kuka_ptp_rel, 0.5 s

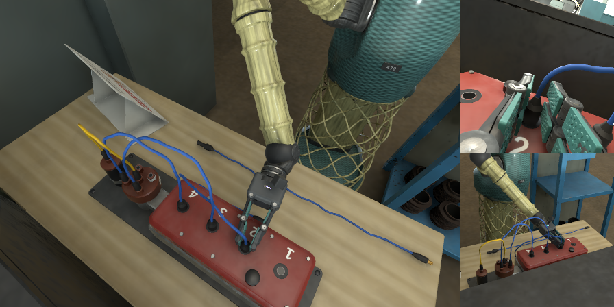R joints 126 32 24 105 -1 55 142, 953 -292 1021, 99 -7 -15, -7 -100 0, 21. Torso joints 603. Camera 1123 -275 1566, -55 -20 -81, -35 94 1

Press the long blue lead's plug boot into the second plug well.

PTP_REL {A1 -0.15, A2 0.09, A3 0.12, A4 -0.07, A5 -0.12, A6 -0.14, A7 0.17}
GRIP(31.6)
